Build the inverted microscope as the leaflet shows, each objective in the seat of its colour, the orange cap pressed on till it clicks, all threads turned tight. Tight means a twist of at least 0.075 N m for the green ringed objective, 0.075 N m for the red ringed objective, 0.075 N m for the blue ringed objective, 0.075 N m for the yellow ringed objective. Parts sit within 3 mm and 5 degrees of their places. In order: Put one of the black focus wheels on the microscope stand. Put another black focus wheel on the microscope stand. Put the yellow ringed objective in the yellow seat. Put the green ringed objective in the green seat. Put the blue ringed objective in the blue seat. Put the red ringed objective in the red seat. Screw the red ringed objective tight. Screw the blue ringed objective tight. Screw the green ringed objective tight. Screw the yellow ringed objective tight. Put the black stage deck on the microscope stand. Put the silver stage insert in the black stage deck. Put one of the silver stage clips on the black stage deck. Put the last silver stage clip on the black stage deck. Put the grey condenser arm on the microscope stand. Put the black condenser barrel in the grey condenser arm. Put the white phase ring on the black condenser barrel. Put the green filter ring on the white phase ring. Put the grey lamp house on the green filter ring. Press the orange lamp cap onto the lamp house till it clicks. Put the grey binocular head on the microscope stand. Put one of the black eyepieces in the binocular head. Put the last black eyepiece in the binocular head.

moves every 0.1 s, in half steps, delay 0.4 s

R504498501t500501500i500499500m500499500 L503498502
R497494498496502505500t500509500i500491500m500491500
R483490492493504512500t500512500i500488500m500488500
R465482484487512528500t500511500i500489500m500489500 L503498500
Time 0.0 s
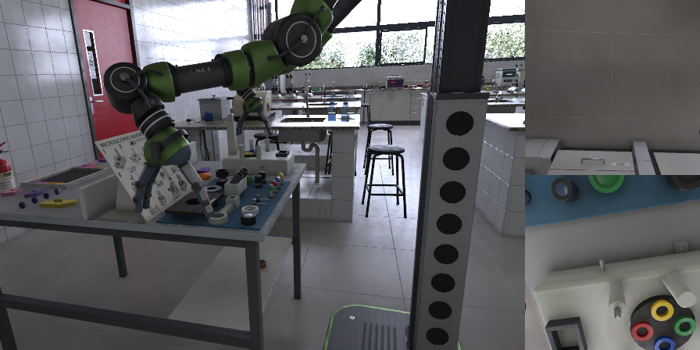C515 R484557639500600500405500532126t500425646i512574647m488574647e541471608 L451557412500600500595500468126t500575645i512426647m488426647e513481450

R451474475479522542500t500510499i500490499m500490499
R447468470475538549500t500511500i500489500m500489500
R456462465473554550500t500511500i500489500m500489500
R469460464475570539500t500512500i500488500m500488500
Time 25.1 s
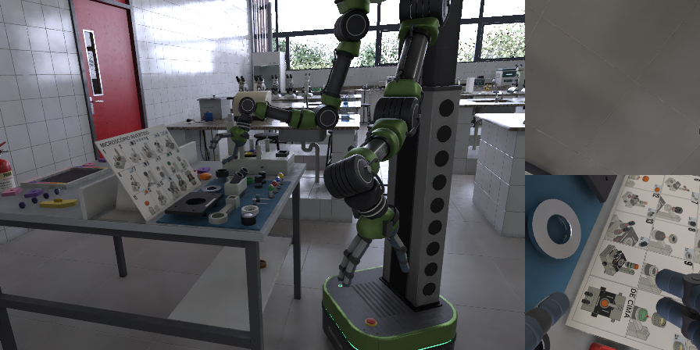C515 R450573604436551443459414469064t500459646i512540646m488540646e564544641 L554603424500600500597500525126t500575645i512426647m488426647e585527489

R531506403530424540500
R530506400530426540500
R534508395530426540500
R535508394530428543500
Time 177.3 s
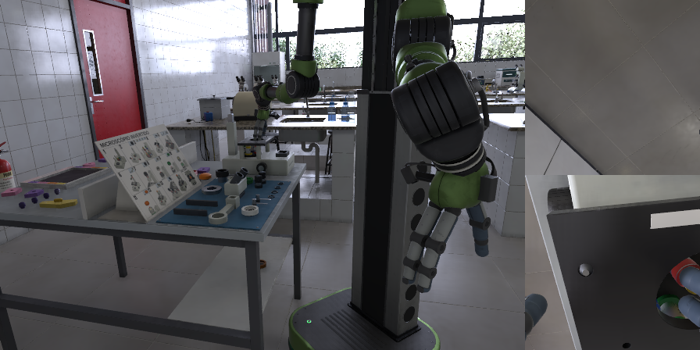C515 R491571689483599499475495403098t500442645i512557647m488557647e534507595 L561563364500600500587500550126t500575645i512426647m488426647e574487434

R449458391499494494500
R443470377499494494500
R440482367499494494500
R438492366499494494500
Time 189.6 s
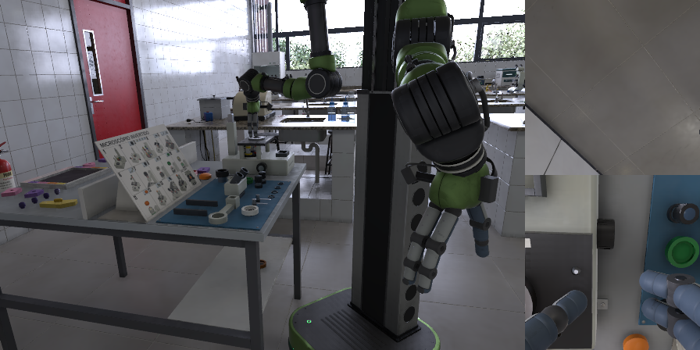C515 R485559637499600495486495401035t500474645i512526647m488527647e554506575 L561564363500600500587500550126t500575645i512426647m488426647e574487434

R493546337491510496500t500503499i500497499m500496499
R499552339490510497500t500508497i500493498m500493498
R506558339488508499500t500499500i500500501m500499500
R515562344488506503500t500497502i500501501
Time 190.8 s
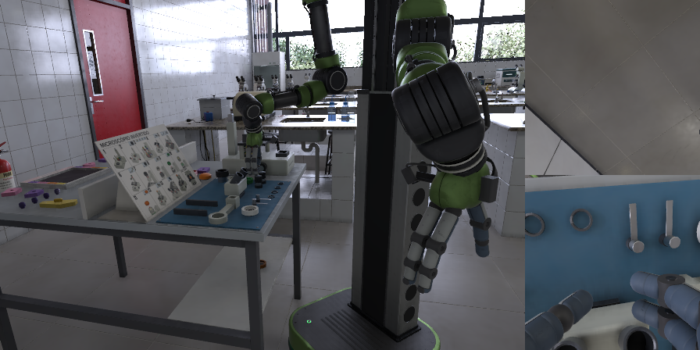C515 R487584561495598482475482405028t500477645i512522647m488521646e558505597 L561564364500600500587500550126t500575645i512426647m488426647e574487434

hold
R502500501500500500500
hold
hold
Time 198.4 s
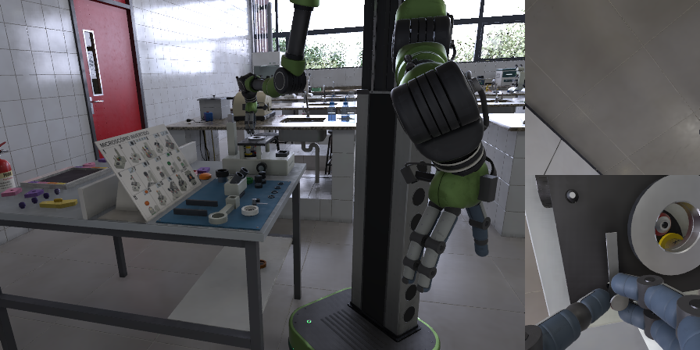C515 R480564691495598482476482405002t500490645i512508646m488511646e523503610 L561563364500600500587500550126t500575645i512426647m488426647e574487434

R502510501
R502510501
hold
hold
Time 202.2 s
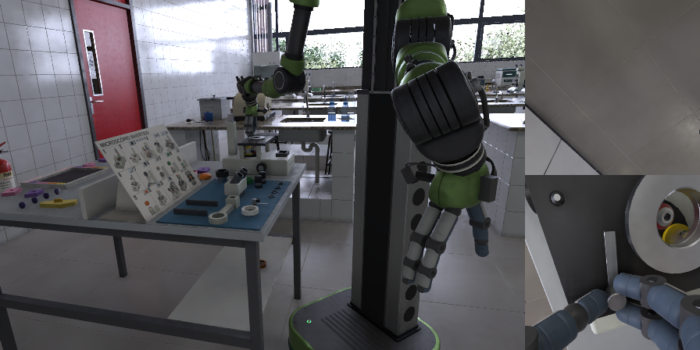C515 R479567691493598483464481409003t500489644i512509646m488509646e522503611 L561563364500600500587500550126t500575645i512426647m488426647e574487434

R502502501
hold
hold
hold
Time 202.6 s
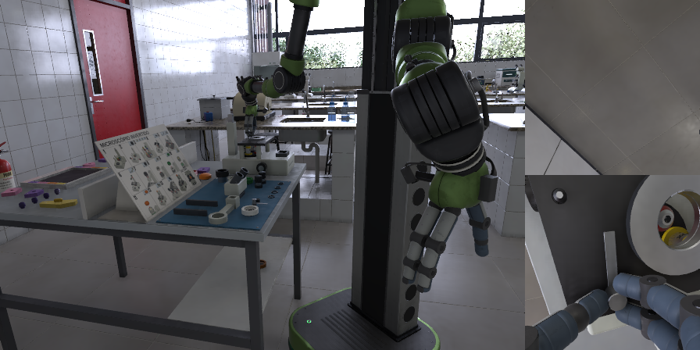C515 R479567691494598481472481406003t500489644i512509646m488509646e523503611 L561563364500600500587500550126t500575645i512426647m488426647e574487434

Rt500504499i500496499m500496499
Rt500501500i500498500m500499500
Rt500499500i500501500m500501500
Rt500497500i500502500m500502500
Rt500496500i500503499m500503499
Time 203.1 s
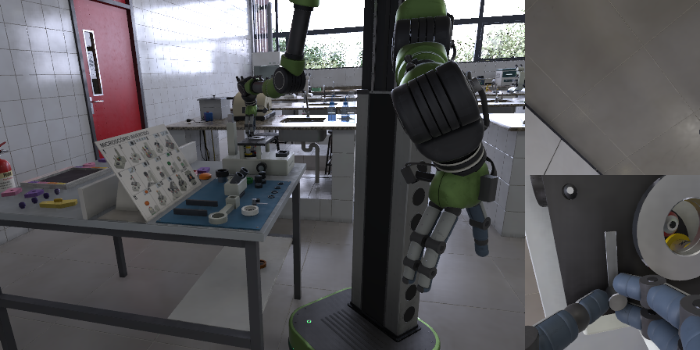C515 R479567691495598481475481405002t500490644i512509646m488509646e523503611 L561563364500600500587500550126t500575645i512426647m488426647e574487434

Rt500495500i500504499m500504499
hold
Rt500495501i500502500m500502500
hold
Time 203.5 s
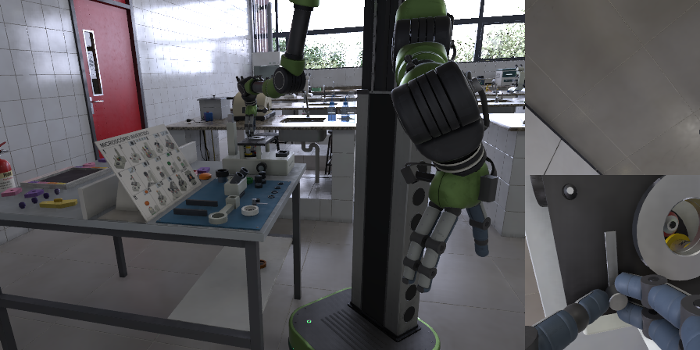C515 R479567691495598481475481405005t500489643i512511646m488511646e523503611 L561563364500600500587500550126t500575645i512426647m488426647e574487434

Rt500496502
Rt500496502
hold
Rt500495502
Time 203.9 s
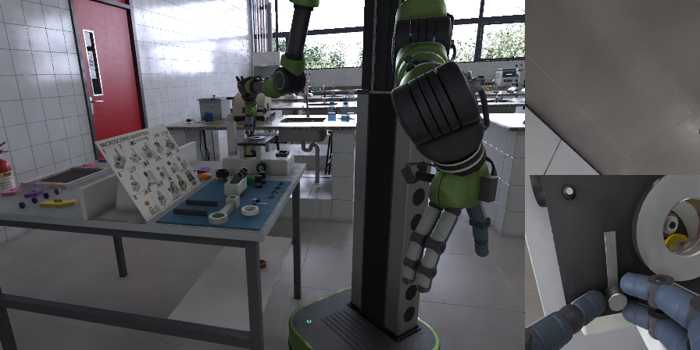C515 R479567690495598481475481405012t500486643i512515646m488514646e523503611 L561563364500600500587500550126t500575645i512426647m488426647e574487434

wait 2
R502496501t500488503i500506501m500507501
R501486498t500485503i500507501
R501470486t500484503m500507501
R504454465t500488501
R504446428t500501500i500502500
R506448392t500506499
R509462359500500500500t500508499
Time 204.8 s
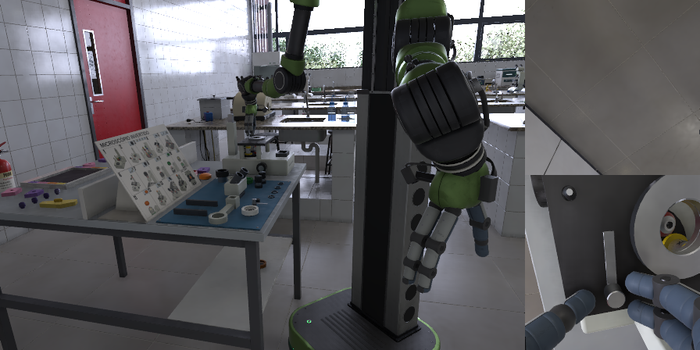C515 R479565690495598481475481405030t500473646i512520646m488520646e523503610 L561563364500600500587500550126t500575645i512426647m488426647e574487434

R509476342501500498500
R509490332
R510500330
R509508329500502500500
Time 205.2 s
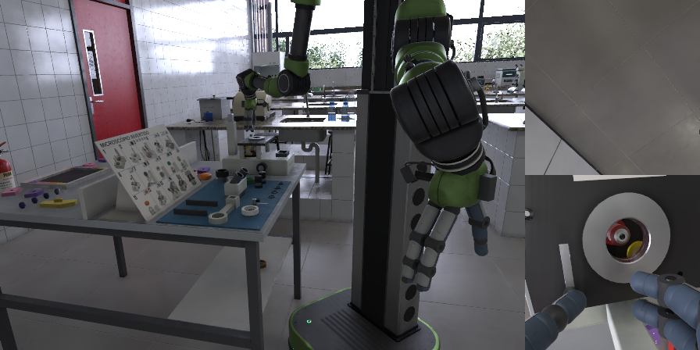C515 R479557675495598482475481405030t500474646i512522647m488522647e529506599 L561563364500600500587500550126t500575645i512426647m488426647e574487434

R509512329500502500500
R509516329501502498500
R509520329500502497500
R508526330500502497500
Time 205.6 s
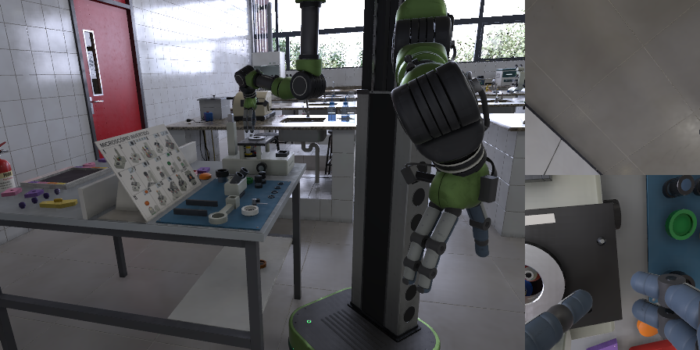C515 R480556647496598483475483405028t500476645i512522647m488522647e542508582 L561563364500600500587500550126t500575645i512426647m488426647e574487434

R506532332500502497500
R505536334498504496500
R507540335498504496500
R508544336
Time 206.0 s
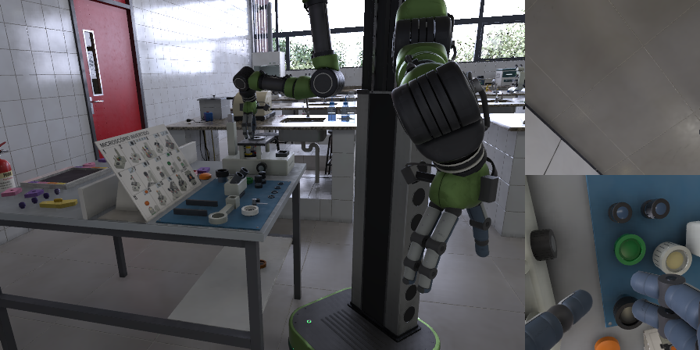C515 R481559619497599485474484405028t500476645i512522647m488522647e557505577 L561564364500600500587500550126t500575645i512426647m488426647e574487434

R510548337
R513556337497502500500
R515562341496502502500
R515570344494500505500
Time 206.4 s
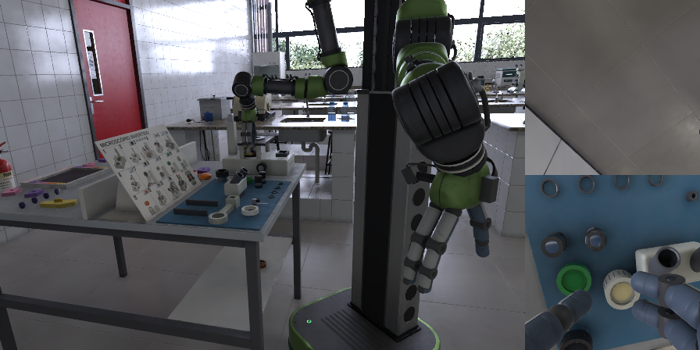C515 R482565592498599485471485405028t500476645i512522647m488522647e564504586 L561564364500600500587500550126t500575645i512426647m488426647e574487434

R516576352492498507500
R514578368492496507500
R513576390491496506500
R509560422492498504500
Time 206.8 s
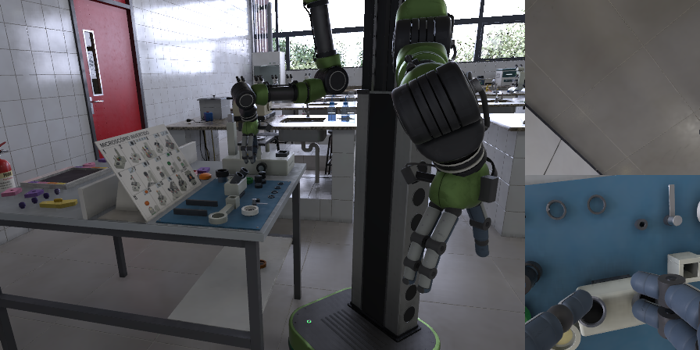C515 R484574566497599485471485405028t500476645i512522647m488522647e557505595 L561564364500600500587500550126t500575645i512426647m488426647e574487434

R505542451492498504500
R502524477
hold
hold
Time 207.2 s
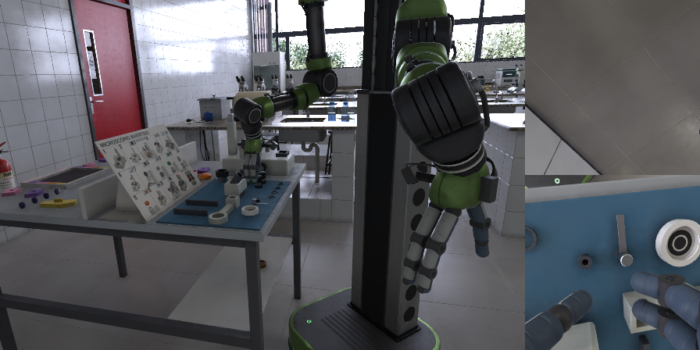C515 R485586546494598482474481406028t500476645i512522647m488522647e548507594 L561564364500600500587500550126t500575645i512426647m488426647e574487434

R500500503500500500500
R500500503
hold
R499510502t500505500i500495500m500495500
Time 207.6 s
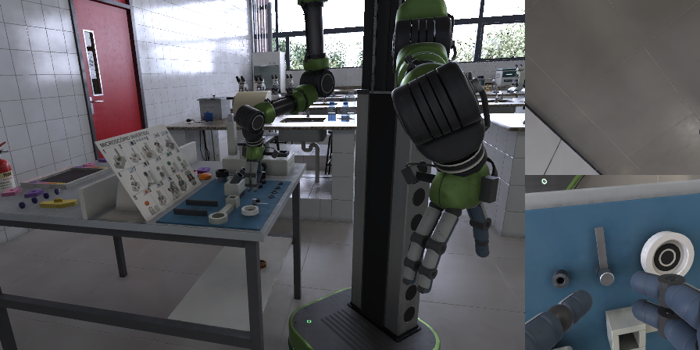C515 R486589543493598480474478406028t500476645i512522647m488522647e547507593 L561564364500600500587500550126t500575645i512426647m488426647e574487434

R499526502501500498500
R499542502t500505500i500495500m500495500
R500550503t500505500i500495500m500495500
R500546503t500505500i500495500m500495500
R500536503t500505500i500495500m500495500
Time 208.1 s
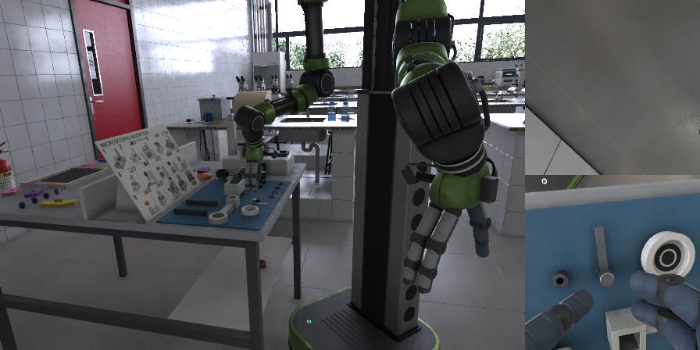C515 R485591543493598480474479406022t500480645i512519647m488519647e546507593 L561564364500600500587500550126t500575645i512426647m488426647e574487434

R500524503t500505500i500495500m500495500
R500516503t500505500i500495500m500495500
Rt500505500i500495500m500495500
Rt500501500i500499500m500499500
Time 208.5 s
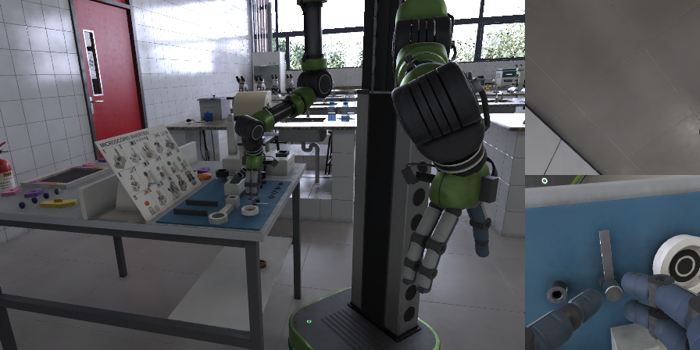C515 R485598543493598481474480406011t500485645i512514647m488514647e544507591 L561564364500600500587500550126t500575645i512426647m488426647e574487434

Rt500503498i500497498m500497498
Rt500507496i500495497m500494497
Rt500510496i500493497m500492497
Rt500509496m500493497
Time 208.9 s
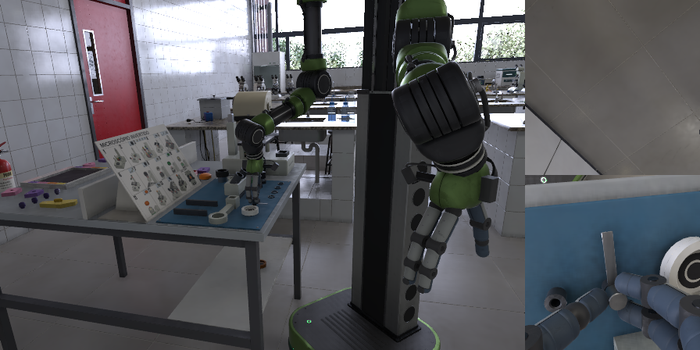C515 R485600543493598481474480406005t500489646i512510647m488510647e544508590 L561564364500600500587500550126t500575645i512426647m488426647e574487434

R502498501
R502492501
R501482506
R500460517501500498500
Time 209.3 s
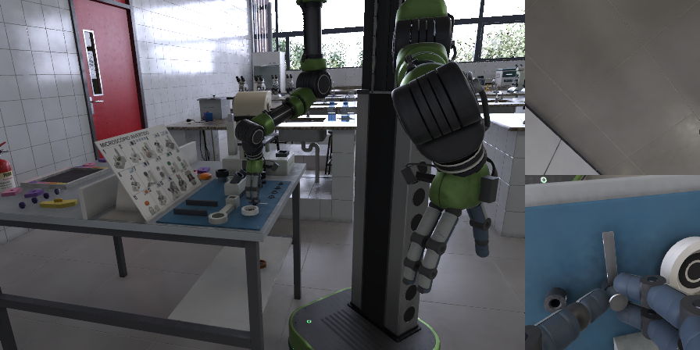C515 R485600543493598481474480406002t500490645i512510646m488509646e544508590 L561564364500600500587500550126t500575645i512426647m488426647e574487434

R498438536502502497500
R496416565505504494500
R495400594506506492500
R491396618506506492500
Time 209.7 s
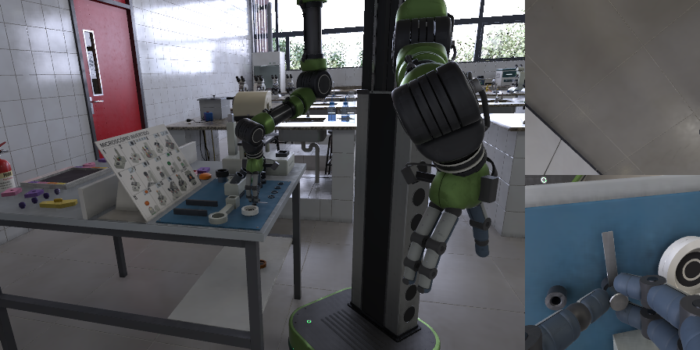C515 R485598544493598481474480406002t500490644i512510646m488509646e545507591 L561564364500600500587500550126t500575645i512426647m488426647e574487434

R489400634506506495500
R488410646505504496500
R484420654
R484430661
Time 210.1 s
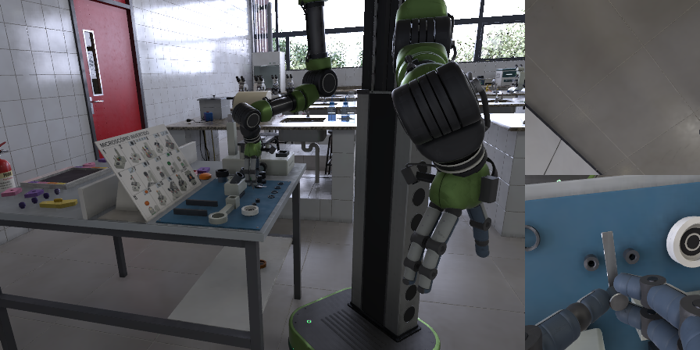C515 R484583556497599483471483406002t500490644i512510646m488509646e552506594 L561564364500600500587500550126t500575645i512426647m488426647e574487434

R482440664502498501500
R481448668500496503500
R480456673499496504500
R479462674
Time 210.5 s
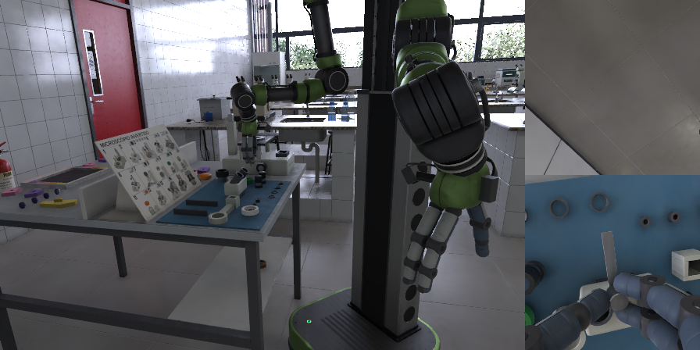C515 R482569580498599485469485406002t500490644i512510646m488509646e561505590 L561564364500600500587500550126t500575645i512426647m488426647e574487434

R479470677500498503500
R479476677500498503500
R478482679500498503500
R478490679500498503500
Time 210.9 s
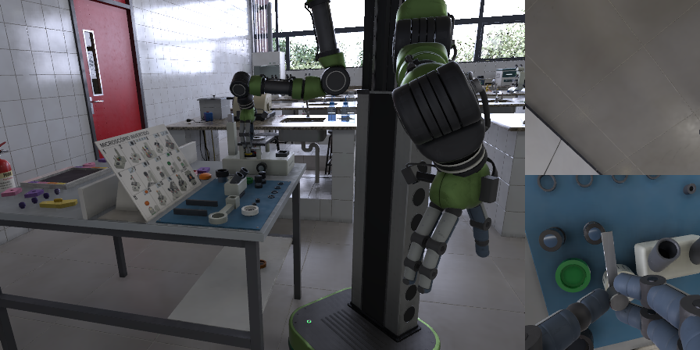C515 R479561607497598483471483406002t500490644i512510646m488509646e559505581 L561564364500600500587500550126t500575645i512426647m488426647e574487434

R478498676500498503500
R482508664
R483516642
R488518606502500501500
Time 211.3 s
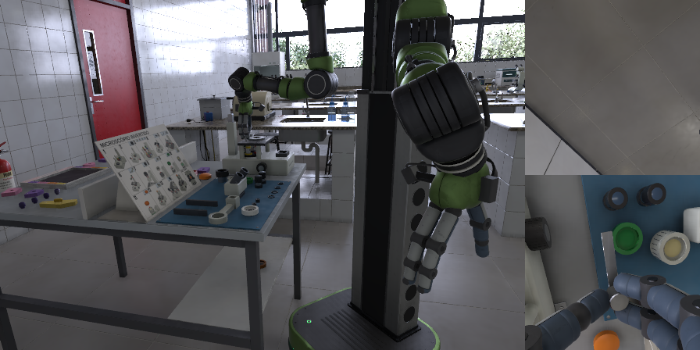C515 R475558634495598482472481406002t500490644i512510646m488509646e545507581 L561564364500600500587500550126t500575645i512426647m488426647e574487434

R493516570
R497510538
R500506517t500507498i500493497
hold
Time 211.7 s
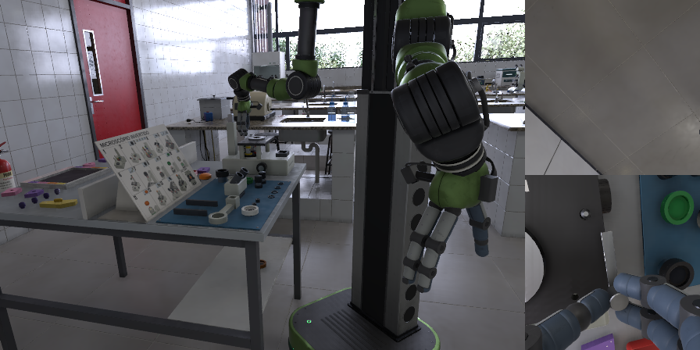C515 R472560658495598481473480406002t500490644i512510646m488509646e532507592 L561563364500600500587500550126t500575645i512426647m488426647e574487434

hold
hold
hold
R502504501500502503500
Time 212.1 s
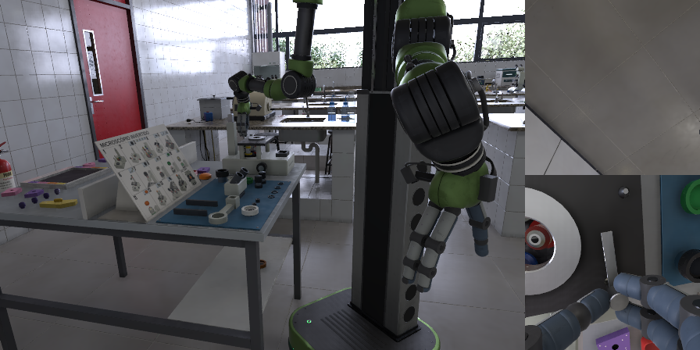C515 R472561663495598482473481406002t500490645i512510646m488509646e530507594 L561563364500600500587500550126t500575645i512426647m488426647e574487434

R502508501500504503500
R502512501502506504500
R502514504
R502514504502504501500
R500514503
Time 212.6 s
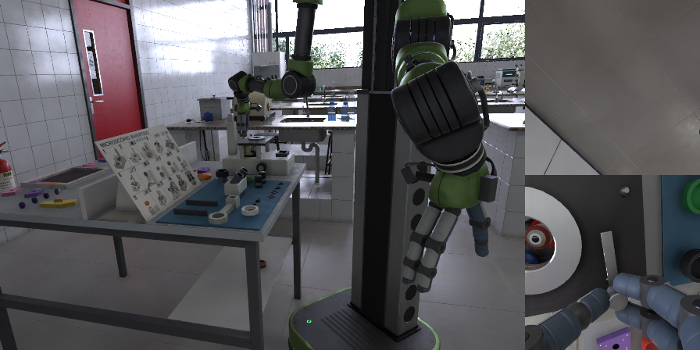C515 R472562663494598482472481406002t500490645i512510646m488509646e530507594 L561563364500600500587500550126t500575645i512426647m488426647e574487434

R502512501
R502512501
R502510501
R502510501
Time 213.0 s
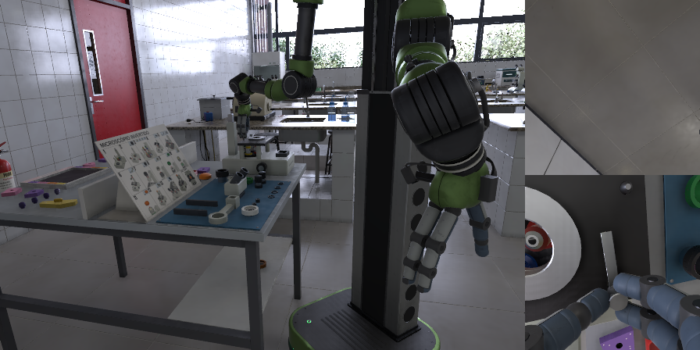C515 R472564663492598483470482406002t500490645i512510646m488509646e531507594 L561563364500600500587500550126t500575645i512426647m488426647e574487434

R502508501
R502506501
hold
hold
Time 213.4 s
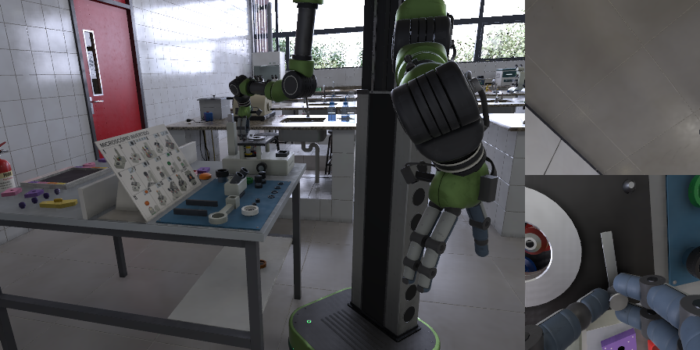C515 R472566663492598483470482406002t500490645i512509646m488509646e531507594 L561563364500600500587500550126t500575645i512426647m488426647e574487434

Rt500505498i500496499m500496499
Rt500501500i500499500m500499500
Rt500499500i500501500m500501500
Rt500497500i500502500m500502500
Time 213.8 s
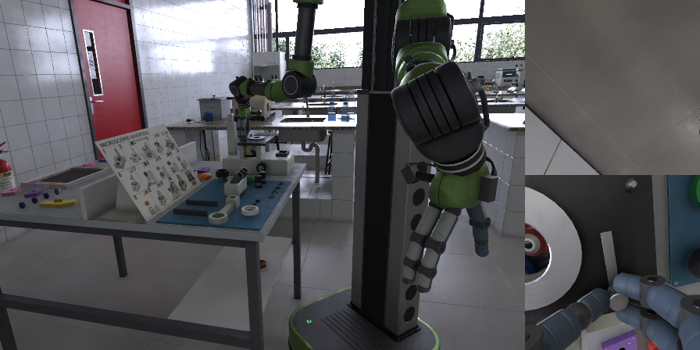C515 R472567663492598483470482406002t500490645i512510646m488509646e531507594 L561563364500600500587500550126t500575645i512426647m488426647e574487434

Rt500496500i500503499m500503499
Rt500493500i500505499m500505499
Rt500491501i500507500m500507500
Rt500491501
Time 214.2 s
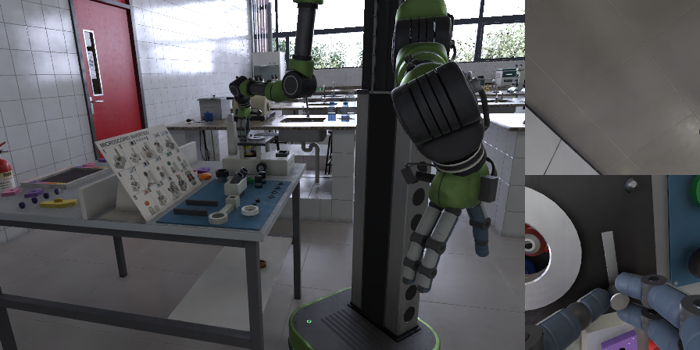C515 R472567663492598483470482406004t500489645i512511647m488511647e531507594 L561563364500600500587500550126t500575645i512426647m488426647e574487434

Rt500491502i500503501m500503501
hold
Rt500493501i500499500
R500504503i500499500
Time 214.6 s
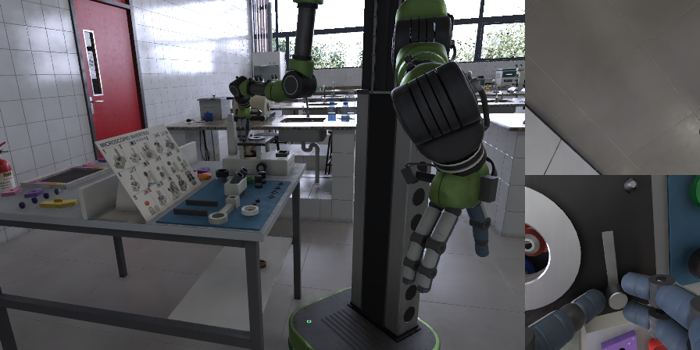C515 R472566663492598483470482406016t500484644i512517646m488517646e531507594 L561563364500600500587500550126t500575645i512426647m488426647e574487434

Rt500494502
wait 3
R502496501t500492502i500502500m500502500
R502486494499504502500t500483501i500511500m500511500
R502468471499516502500t500480501i500512500m500512500
R502452441499530502500t500485499
R504450398499546502500t500499499
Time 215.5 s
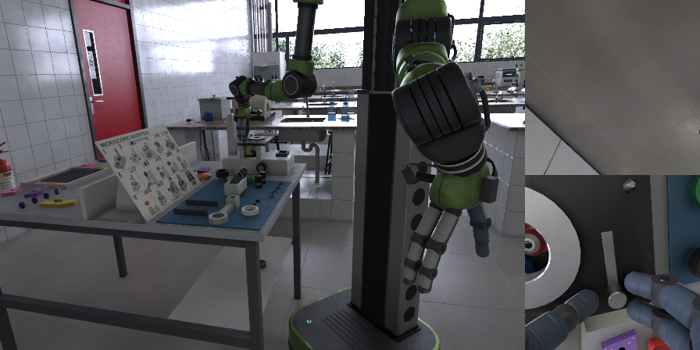C515 R472566663492598484470482406021t500480645i512518647m488518647e531507594 L561564364500600500587500550126t500575645i512426647m488426647e574487434

R506460362499558502500t500506499
R506480336498562503500
R504496328495562504500
R505516324494558508500
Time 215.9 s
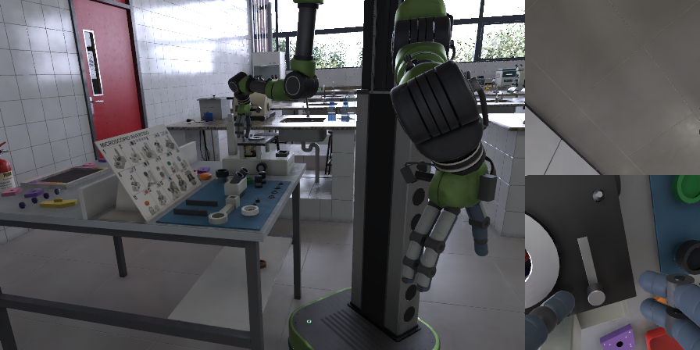C515 R472560655489598484457481411050t500462646i512529647m488529647e534508590 L561563364500600500587500550126t500575645i512426647m488426647e574487434

R507530325492554511500
R508544326492550514500
R509550329489548514500
R509554329488550513500
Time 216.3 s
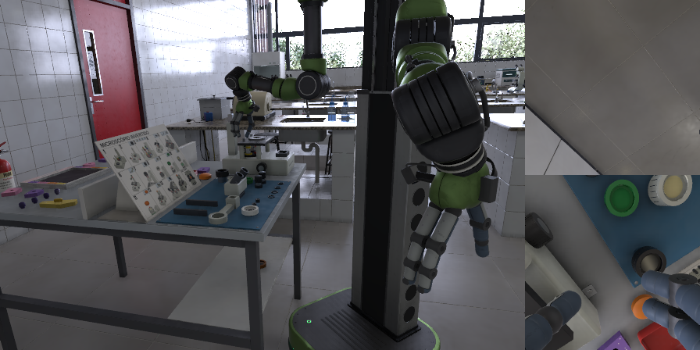C515 R471558627482598489431479431044t500468645i512530647m488530647e545507582 L561564363500600500587500550126t500575645i512426647m488426647e574487434

R507554328486550509500
R506554326485552504500
R503552327485554496500
R497550328486554489500
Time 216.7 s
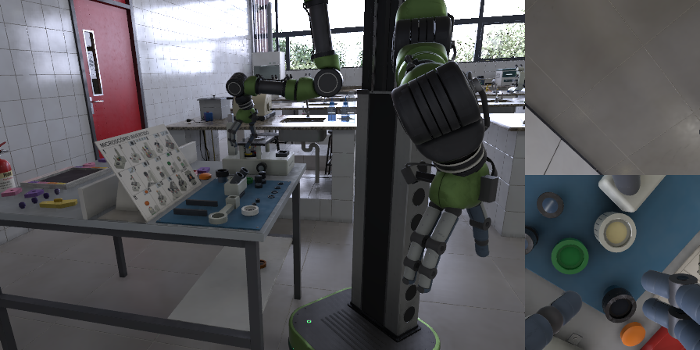C515 R472565599471595492416471454044t500468645i512530647m488530647e558506582 L561564364500600500587500550126t500575645i512426647m488426647e574487434

R489550329487554480500
R476556332490554470500
R464564338493554462500
R460568354497552460500
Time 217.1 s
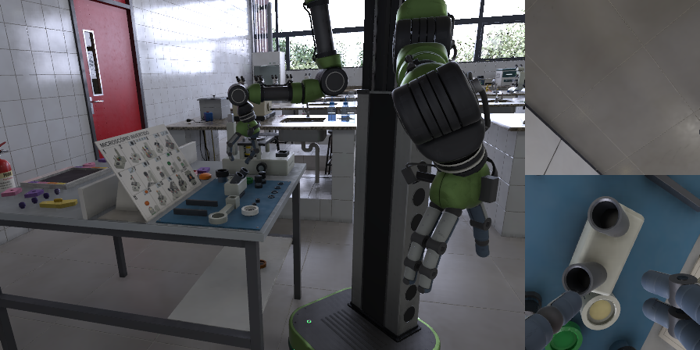C515 R472574571469595495407468482044t500468645i512530647m488530647e556506589 L561564364500600500587500550126t500575645i512426647m488426647e574487434

R460566377499548462500
R469554414500536470500
R480538447498526479500
R491520476
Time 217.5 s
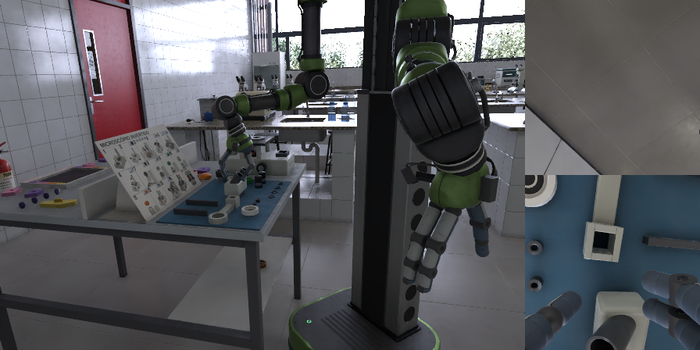C515 R467584545485599499402485512044t500468645i512530647m488530647e534508584 L561563364500600500587500550126t500575645i512426647m488426647e574487434

R497508490
hold
hold
hold
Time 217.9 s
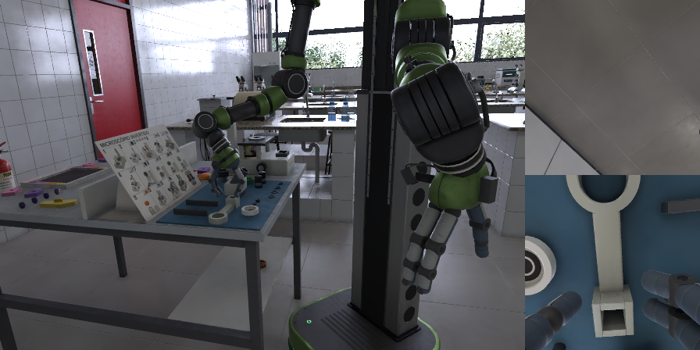C515 R463592533499600501404499529044t500468645i512530647m488530647e519505575 L561564363500600500587500550126t500575645i512426647m488426647e574487434

hold
hold
hold
R500498503
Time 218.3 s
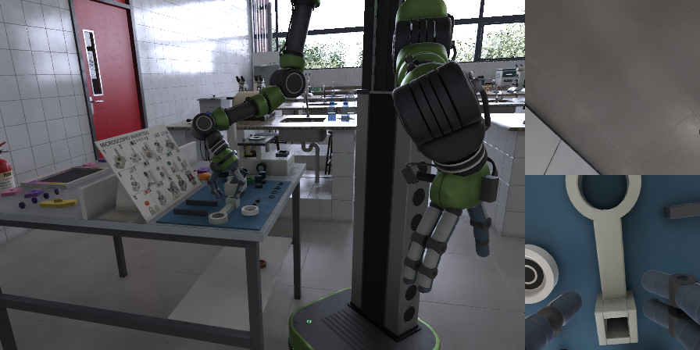C515 R463592533500600501405499530044t500468645i512530647m488530647e518505575 L561564364500600500587500550126t500575645i512426647m488426647e574487434

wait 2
R500518503t500505500i500495500m500494500
R499536502
R499548502i500495500
R499550502t500505500i500495500m500494500
R500542503t500505500i500495500m500494500
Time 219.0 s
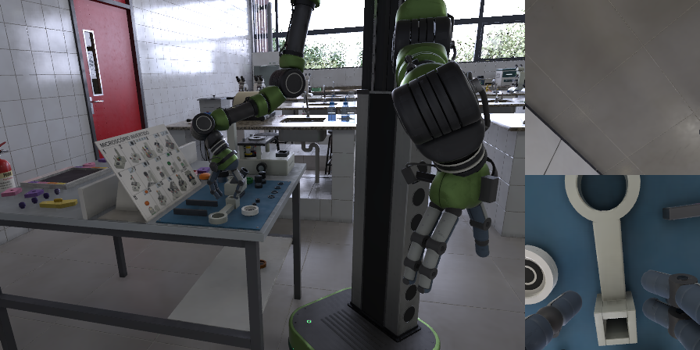C515 R463592533500600501405499530044t500469645i512530647m488530647e518505575 L561564364500600500587500550126t500575645i512426647m488426647e574487434

R502532504i500495500
R502520504t500505500i500495500m500494500
Rt500504500i500495500m500494500
Rt500504500i500495500m500494500
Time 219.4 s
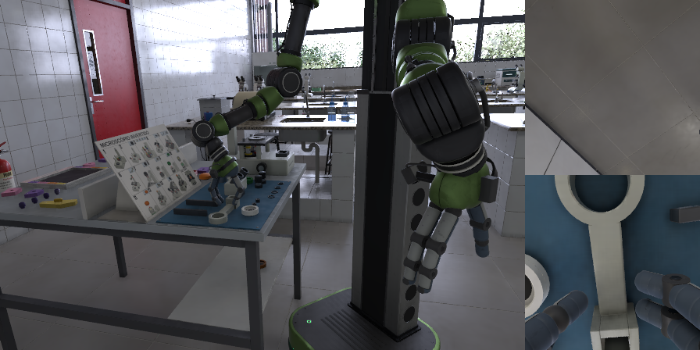C515 R462599533500600501405500530031t500475645i512524647m488523647e514504573 L561564364500600500587500550126t500575645i512426647m488426647e574487434

Rt500499500i500495500m500499500
Rt500504499i500497499m500495498
Rt500515494i500490496m500488495
R502500501t500525489i500483493m500481492
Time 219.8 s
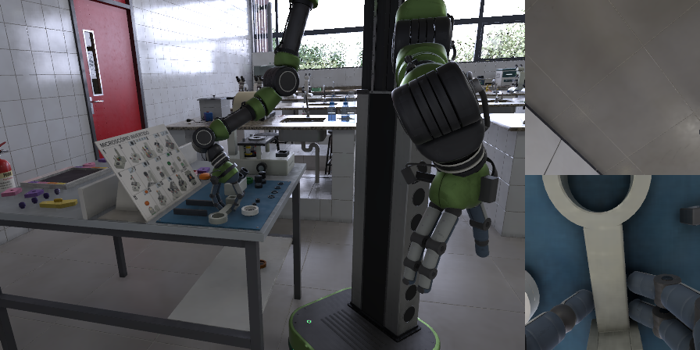C515 R463603533500600501405499530021t500479646i512518647m488517647e512503572 L561564364500600500587500550126t500575645i512426647m488426647e574487434

R502500501t500527487i500481492m500479491
R500494503i500481492
R499484504498496503500t500525489
R493458512498488509500t500524489
R486426525498474519500
R482398547501462528500
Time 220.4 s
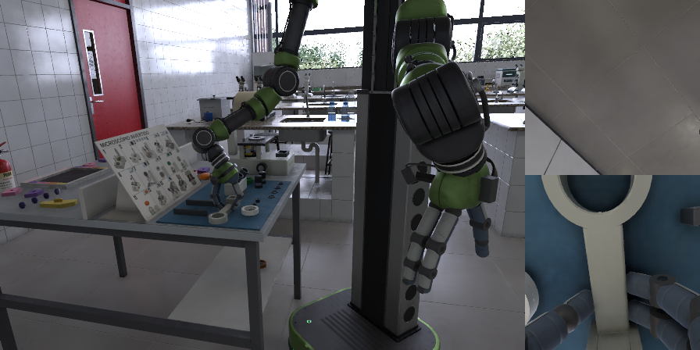C515 R463603533500600501405499530018t500481644i512516646m488516647e513503572 L561564364500600500587500550126t500575645i512426647m488426647e574487434

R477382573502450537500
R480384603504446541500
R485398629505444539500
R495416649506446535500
